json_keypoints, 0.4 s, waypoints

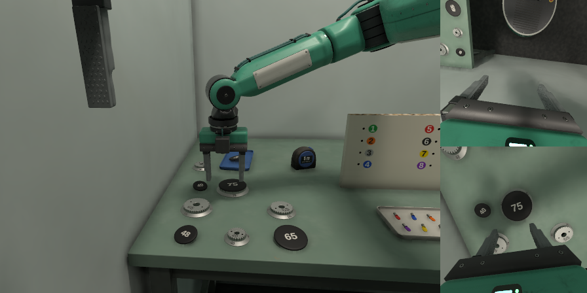R 456 -571 61, -1 -4 -100, -100 -6 1, 70. L 493 -84 323, 0 0 -100, 0 100 0, 110. Camera 361 68 352, 16 -94 -31, -99 -16 -2
{"right": {"points": [457.3, -566.2, 181.4, 501.4, -568.5, 61.0, 411.5, -574.1, 61.9]}, "left": {"points": [493.5, -84.3, 443.5, 493.3, -19.0, 323.6, 493.4, -149.0, 323.3]}}

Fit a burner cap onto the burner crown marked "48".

{"right": {"points": [507.2, -413.0, 180.9, 544.2, -442.5, 61.7, 459.1, -413.0, 62.0]}, "left": {"points": [494.1, -84.3, 443.1, 493.9, -19.2, 323.2, 494.0, -149.2, 323.0]}}
